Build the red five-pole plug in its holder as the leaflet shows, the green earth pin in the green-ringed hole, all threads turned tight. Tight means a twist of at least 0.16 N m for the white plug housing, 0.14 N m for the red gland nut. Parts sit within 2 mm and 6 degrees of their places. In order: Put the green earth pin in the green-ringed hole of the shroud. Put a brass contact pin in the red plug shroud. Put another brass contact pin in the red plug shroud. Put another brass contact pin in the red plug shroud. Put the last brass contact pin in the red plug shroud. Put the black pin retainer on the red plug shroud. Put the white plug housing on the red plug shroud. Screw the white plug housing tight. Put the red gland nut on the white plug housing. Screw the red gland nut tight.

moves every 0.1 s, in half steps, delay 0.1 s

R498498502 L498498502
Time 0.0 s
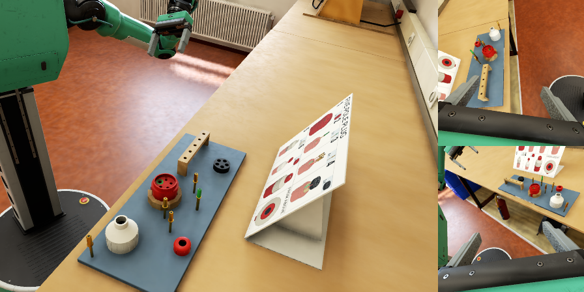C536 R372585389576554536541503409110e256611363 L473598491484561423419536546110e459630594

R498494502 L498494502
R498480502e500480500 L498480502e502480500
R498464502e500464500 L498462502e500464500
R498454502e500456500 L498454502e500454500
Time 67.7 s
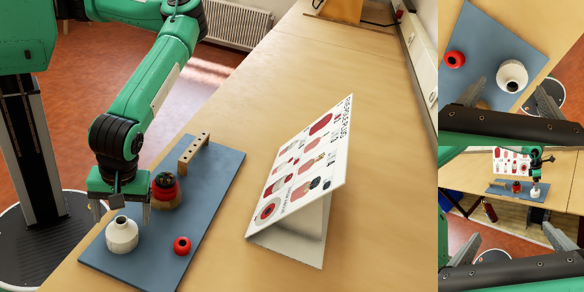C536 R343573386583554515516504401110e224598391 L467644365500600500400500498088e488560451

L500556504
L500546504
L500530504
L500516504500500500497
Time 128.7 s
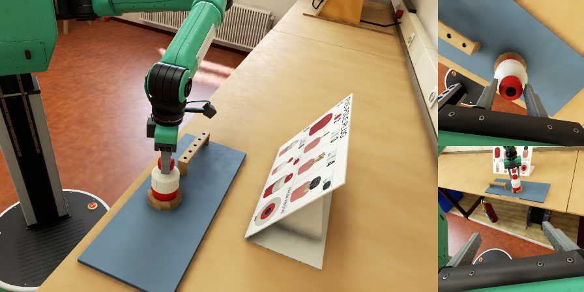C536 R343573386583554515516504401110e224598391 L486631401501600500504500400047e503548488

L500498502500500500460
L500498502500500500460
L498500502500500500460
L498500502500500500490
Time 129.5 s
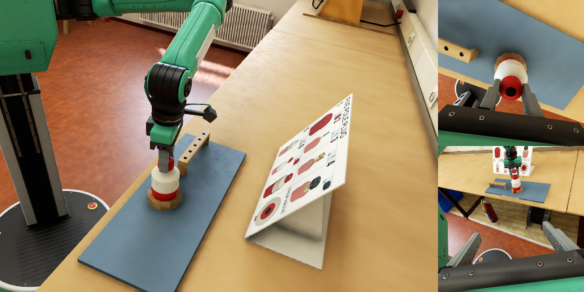C536 R343573386583554515516504401110e224598391 L486631401501600500476500403038e503549488

L500502504500600500500
L500502502500600500500
L500502504500600500500e500508496
L500502504500598500500
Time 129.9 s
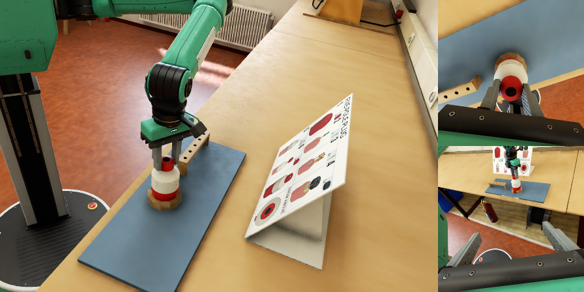C536 R343573386583554515516503401110e224598391 L486631401500600500411500454038e504551489

L500502504500600498500
L500502504500600498500
L500502504500600500500e500506496
L502502504500600500500
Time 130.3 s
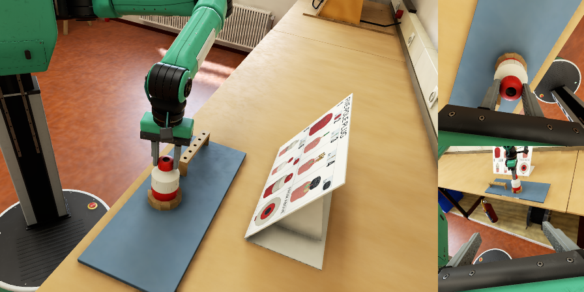C536 R343573386583554515516504401110e224598391 L486632401500600500404500529038e504553489

L502502502500600498500
L502502502500600498500e500508496
L502502504500600498500
L502500504498598498500
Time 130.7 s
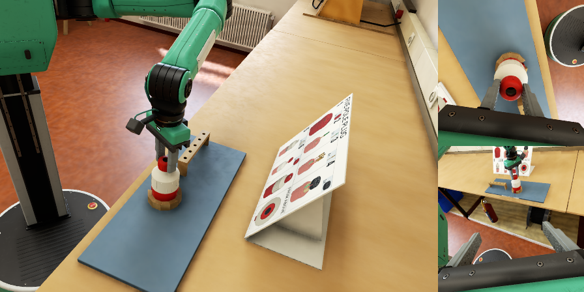C536 R343573386583554515516503401110e224598391 L486632401500600500443500582038e505554489

L502500502498600500500e500504498
L502502502500600498500
L502502502498600498500
L502500502498600500500
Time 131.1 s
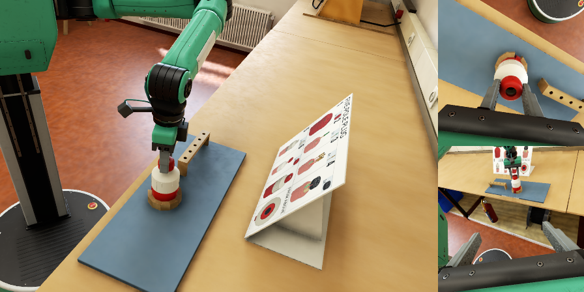C536 R343573386583554515516503401110e224598391 L486632401500600500516500599038e505555490

L502500502498598500500e500502500
L500500502498598498500
L500500502500592498500
L500500500500574500500
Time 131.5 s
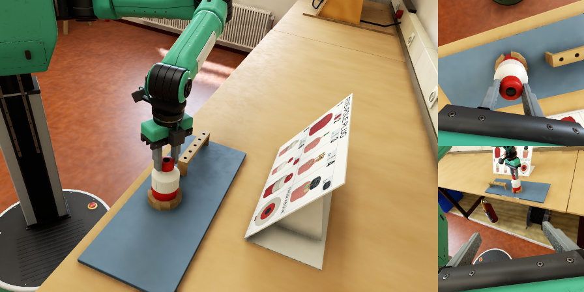C536 R343573386583554515516503401110e224598391 L486632401501600500584499555038e505557490

L502500502500560500500
L500500502498556500500e500498500
L500500502498546500500
L500500502500526500500
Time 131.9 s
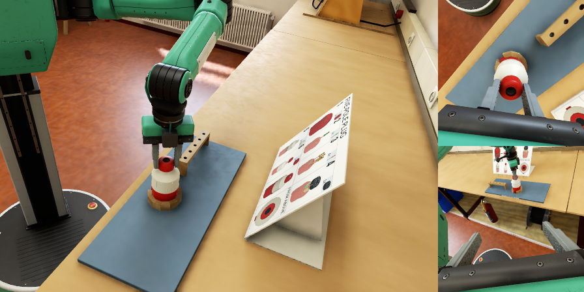C536 R343573386583554515516504401110e224598391 L486632401500600500599500517038e505557490

hold
hold
L500500502500498500500
L500498502500494498513
hold
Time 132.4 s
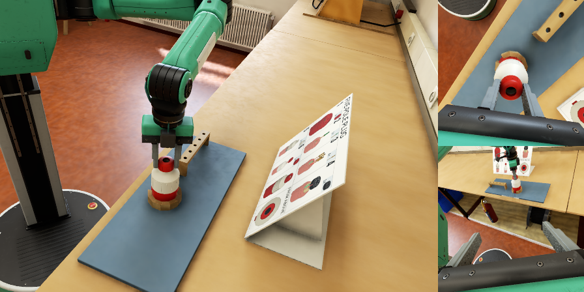C536 R343573386583554515516504401110e224598391 L486632401500600500599500514038e505557490

hold
hold
L500496504
L500490504
L500480504
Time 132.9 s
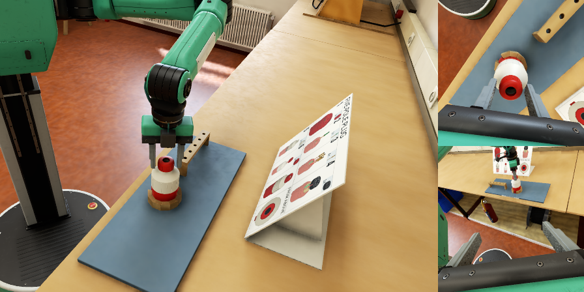C536 R343573386583554515516503401110e224598391 L486632401501600500599499516051e505557490

L505468508496496500500
L513458513494492500500
L524454524492488499500
L536452535488482497500
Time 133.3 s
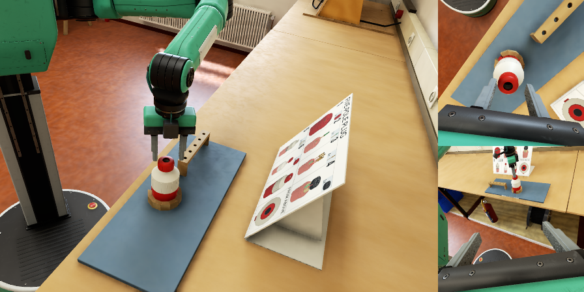C536 R343573386583554515516504401110e224598391 L488624403501600497598499520051e506555497

L545456543484476495500
L551460548482472495500
L555464550482472495500e502504582
L555466550482472493500e498504578
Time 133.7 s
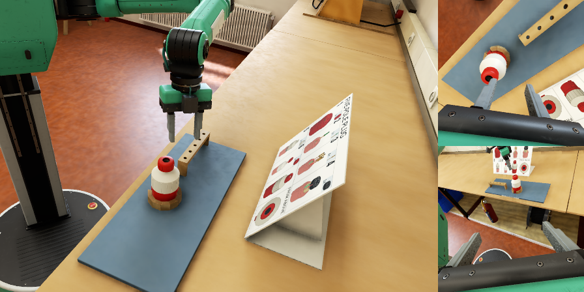C536 R343573386583554515516504401110e224598391 L497616411506599487593499536051e507555510

L547468544484476493500
L538474535488480493500
L526482524492486493500
L515488515494492496500
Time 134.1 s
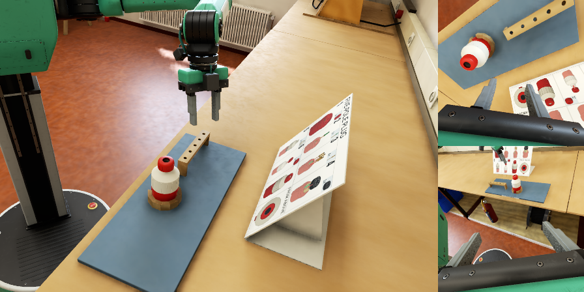C536 R343573386583554515516503401110e224598391 L508609421515596477584500554051e506557527

L507492509
L502496504500498500500
hold
hold
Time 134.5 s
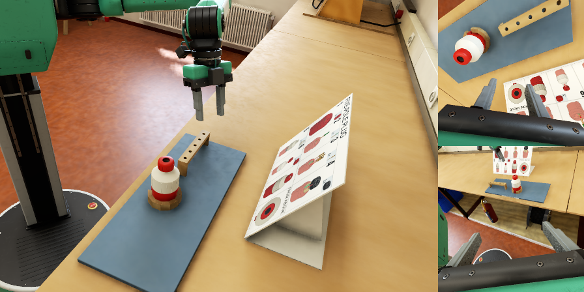C536 R343573386583554515516503401110e224598391 L510608422517595476583500556051e506557529

hold
hold
hold
hold
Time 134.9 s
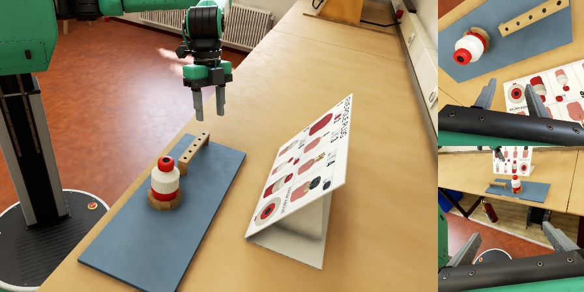C536 R343573386583554515516503401110e224598391 L510608422517596476583500556051e506557529

hold
hold
hold
hold
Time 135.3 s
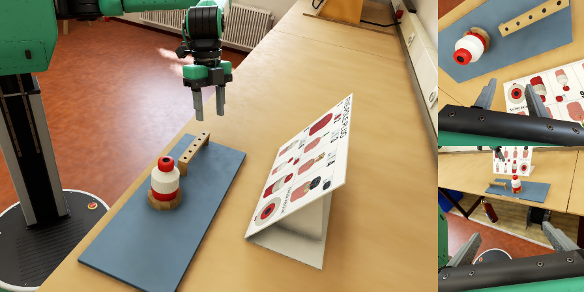C536 R343573386583554515516503401110e224598391 L510608422517596476583500556051e506557529

done
